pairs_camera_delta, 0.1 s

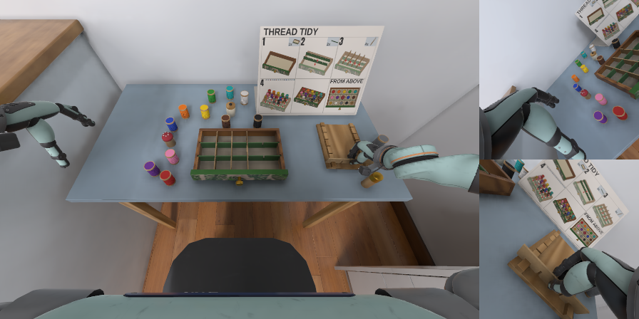R 377 0 582, 0 45 89, 4 -89 45, 0, tips 13 32 105, 18 44 106, 3 44 106. L -322 -37 342, 0 52 86, 0 86 -52, 81, tips 13 10 103, 18 -89 104, 3 -89 105. Base. Head 0 52. Camera 532, 0 -52 -86

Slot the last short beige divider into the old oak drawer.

R: position x=+0 y=-2 z=-3 grip=-1 thumb thumb_x=+0 thumb_y=+7 thumb_z=-3 index index_x=-1 index_y=-5 index_z=-2 middle middle_x=+0 middle_y=-2 middle_z=-2 | L: position x=+0 y=+0 z=+0 rotation rx=+0.0 ry=+0.1 rz=-0.1 | base forward=+0 left=+0 turn_left=+0.0
